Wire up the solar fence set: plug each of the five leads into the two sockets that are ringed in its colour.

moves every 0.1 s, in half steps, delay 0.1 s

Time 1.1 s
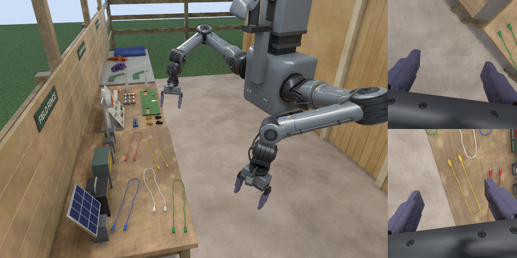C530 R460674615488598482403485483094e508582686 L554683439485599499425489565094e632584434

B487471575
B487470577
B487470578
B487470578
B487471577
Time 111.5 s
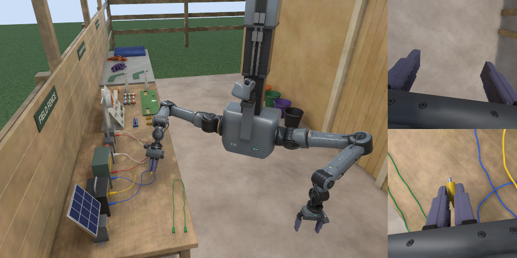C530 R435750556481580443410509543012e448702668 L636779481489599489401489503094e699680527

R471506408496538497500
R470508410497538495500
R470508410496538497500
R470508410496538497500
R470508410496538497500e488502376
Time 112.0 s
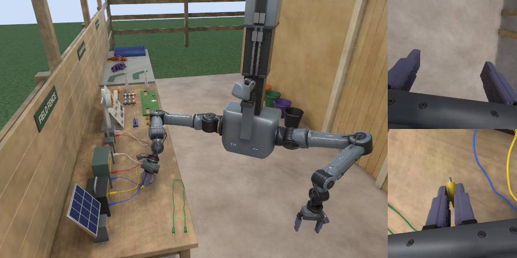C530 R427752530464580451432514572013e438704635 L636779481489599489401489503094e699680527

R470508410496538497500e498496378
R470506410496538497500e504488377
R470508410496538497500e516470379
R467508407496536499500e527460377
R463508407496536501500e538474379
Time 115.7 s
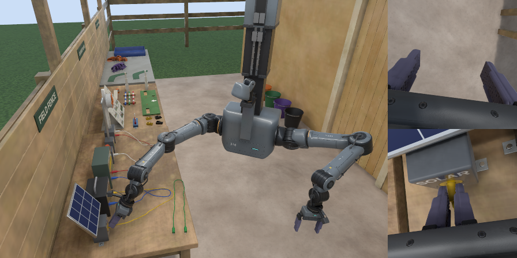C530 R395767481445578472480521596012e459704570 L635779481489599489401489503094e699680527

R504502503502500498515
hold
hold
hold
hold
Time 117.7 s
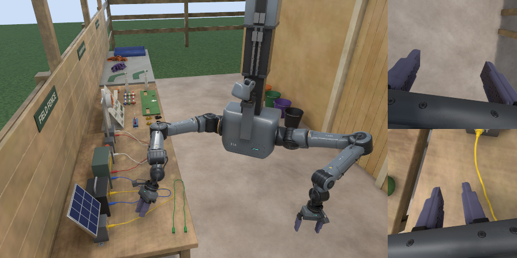C530 R432754487462581456438513577030e446698590 L636779481489599489401489503094e699680527

R563506509506464501500
R563504509504464503500
R563504509504464503500
R563506509506464503500
R563508509506464503500
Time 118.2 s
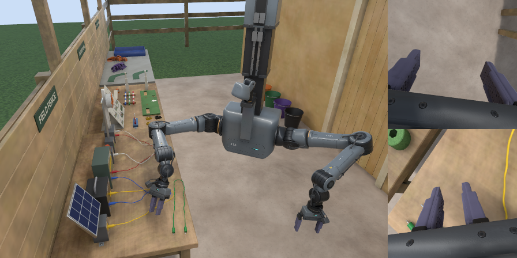C530 R452756490478583448413507549030e443699596 L636779481489599489401489503094e699680527

R561510508504464503500
R561512508504462503500
R563514509503462505500
R565516509501464504500e500498498
R573524510501468504500
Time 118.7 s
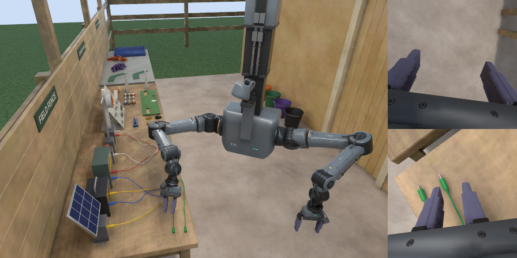C530 R469759493494584446401502515030e443700597 L636779481489599489401489503094e699680527

R575530511502474502500
R563528509502482502500
R543520507
R520510503
hold
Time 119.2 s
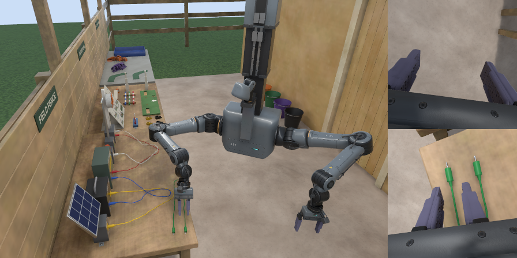C530 R485765495501584446400499498030e444702594 L636779481489599489401489503094e699680527

hold
hold
hold
R500510488500498500500
R500522476
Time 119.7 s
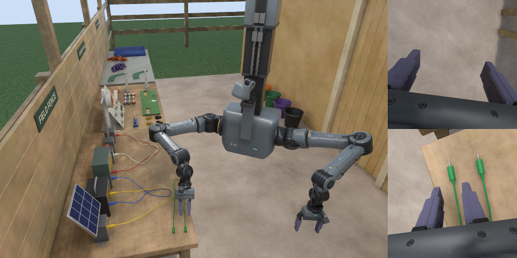C530 R485766494501584446400499497030e444703593 L636779481489599489401489503094e699680527

R502534466500496500500
R502540462500494500500
R501540470
R499534480
R500528488
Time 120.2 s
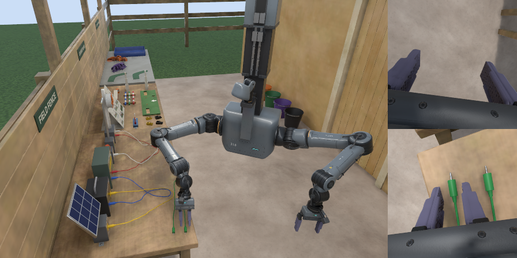C530 R486776486503585447400500494030e447707587 L636779481489599489401489503094e699680527

R499520494
R501510496
hold
hold
R500500502500498500469
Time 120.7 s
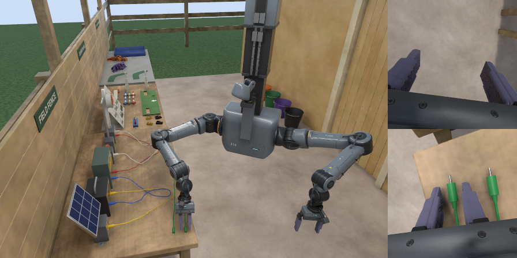C530 R486779485503584447400500494030e448709586 L636779481489599489401489503094e699680527

hold
hold
hold
hold
hold
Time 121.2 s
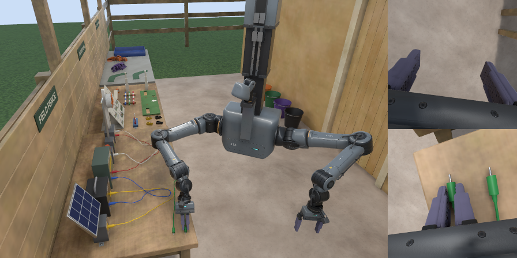C530 R486779485503584447400500493012e448709586 L636779481489599489401489503094e699680527

R500496500
R498482502500502500500
R497464504500504500500
R495456507500514500500
R490458512500522500500
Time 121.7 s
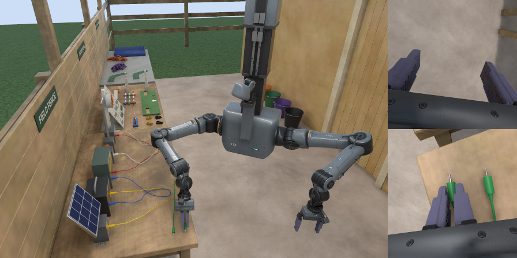C530 R485773486500584446400500499012e447706587 L636779481489599489401489503094e699680527

R489466516500520500500
R491476517500514500500
R494488509
hold
R500500500
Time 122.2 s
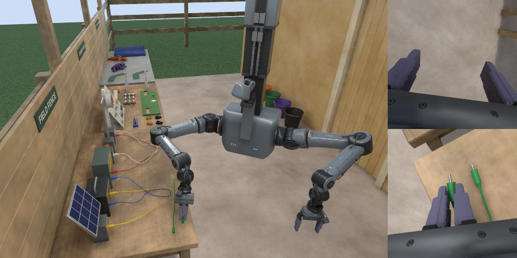C530 R483767489495584447400500510012e447703588 L636779481489599489401489503094e699680527

hold
R498498502
R491484505500502500500
R482464509500504500500
R468442519500508500500e493466519
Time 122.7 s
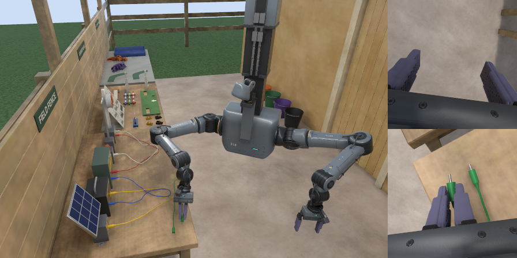C530 R482765490494584447401500510012e446703588 L636779481489599489401489503094e699680527

R455428529500514500500
R443432537500516500500
R439448538502516500500
R448470532502510500500
R464488522500504500500
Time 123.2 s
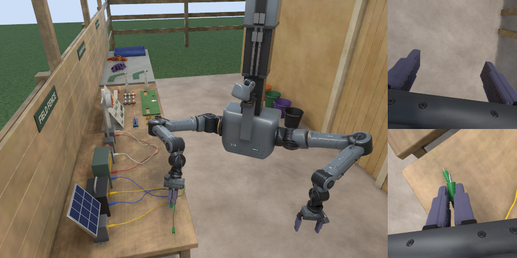C530 R467748499487585448403500523012e442695600 L636779481489599489401489503094e699680527

R482498511
R493500503
hold
hold
hold
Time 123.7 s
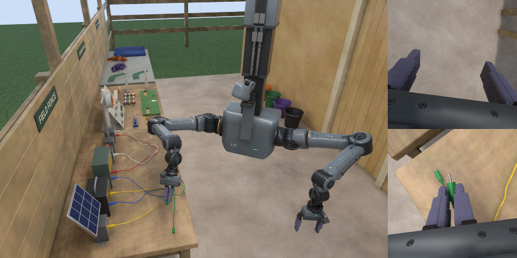C530 R464748501487584448403500524012e442695602 L636779481489599489401489503094e699680527

B499499500
B492494500
B480486500
B469479501
R498504512 B465476501
B470479500
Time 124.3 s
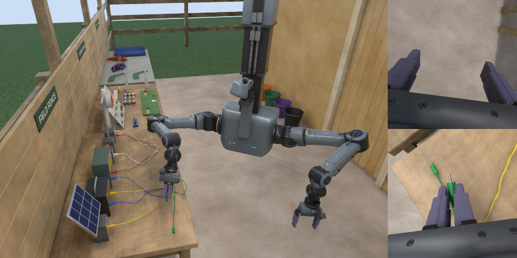C530 R462748512487584448403500523012e439695616 L634779493489599489401489502094e696680542

B482487500
hold
hold
hold
hold
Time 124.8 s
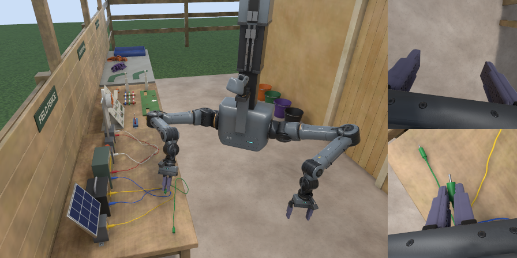C530 R460748520487584448403500523012e437695621 L632778501489599489401489502094e695680547

hold
hold
hold
hold
hold
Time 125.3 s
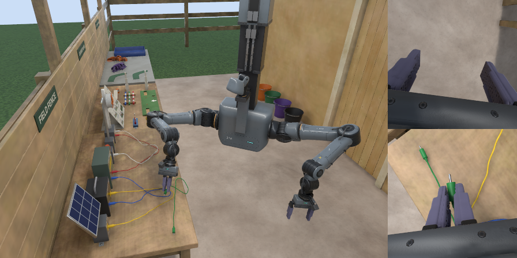C530 R460748520487584448403500523012e438695621 L632779501489599489401489502094e695680547

R486502514
R470502532500502500500
R453504553500508500500
R440506569500514500500
R433508576500522498500
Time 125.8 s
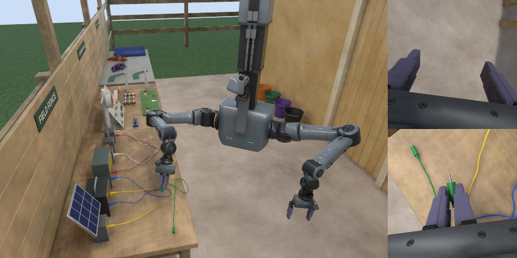C530 R452748528485584448404500528012e435697633 L632779501489599489401489502094e695680547

R432508580500530498500
R434508580500534500500
R436508581500536500500
R436506581500536500500
R436506583500536500500
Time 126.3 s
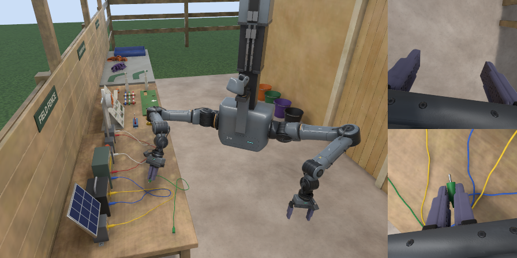C530 R433751550471584455416501555012e434700652 L632779501489599489401489502094e695680547

R436508583500536500500
R439508577500534500500
R454506557500526500500
R472504536500516500500
R480502525500512500500e506496515
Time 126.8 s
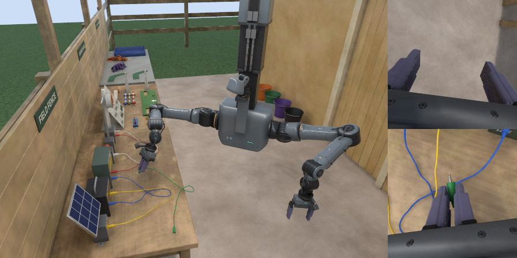C530 R418752570459584464436501577012e435702665 L632779501489599489401489502094e695680547

R482502523500510500500e504492515 Le498496500
R480502525500510500500e506494515
R480500525500512500500e506500515
R482502523500510500500e504502511
R485502520500508500500e504504511
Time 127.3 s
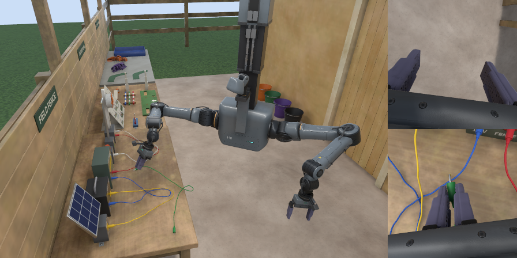C530 R412753576456584469444502583012e436702669 L632779501489599489401489502094e695680547

R487502516500508500500e505504509
R490502511500506500500e503504507
R492502509500504500500e503504507
R495500507500504500500e503502505
Re502502502
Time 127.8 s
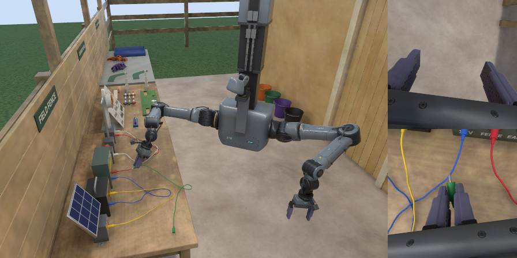C530 R409753580454584471449502586012e437702671 L632779501489599489401489502094e695680547

Re500502500
Re500504500
Re500504500
Re500502500
Re500504500
Re500504500
Re500504500
Re500504500
Re500498500
Re500498500
R493504505
R479512515500502500500
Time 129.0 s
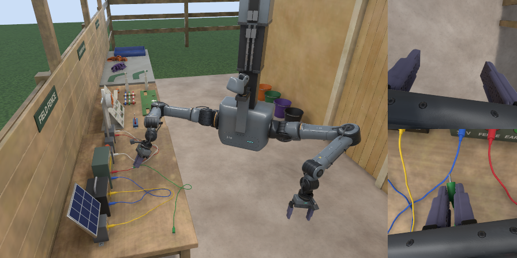C530 R409753580454584472450502586012e437702671 L632779501489599489401489502094e695679547

R464518533498508500500
R449526552494520497500
R440532569492528497500
R435532576492532497500e522506548 Le498500500
R432530570494530499500
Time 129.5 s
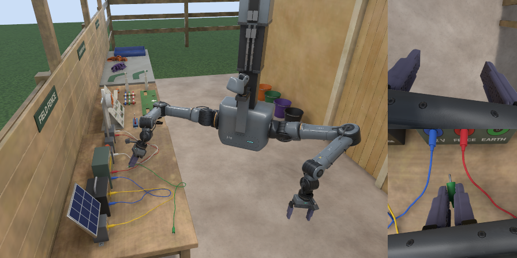C530 R396760593452584476465507593012e441705682 L632779501489599489401489502094e695679547

R429528547496524499500
R435524524496516499500
R450518508
R467512503
R486506502
